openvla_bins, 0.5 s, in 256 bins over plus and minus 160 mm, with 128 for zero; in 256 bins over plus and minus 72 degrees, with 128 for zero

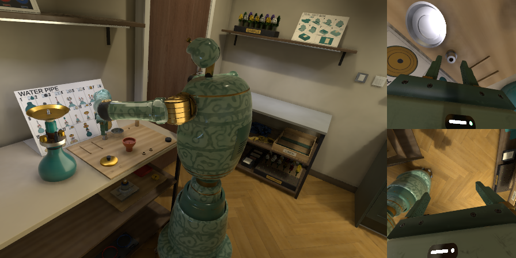R 254 -178 1655, -13 89 44, 54 -31 78, 110. L -521 12 1298, -12 89 44, 4 45 -89, 46. Base. Camera 716, 13 -89 -44

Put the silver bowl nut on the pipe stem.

128 128 128 128 128 128 255 127 133 130 128 128 128 106 128 128 128
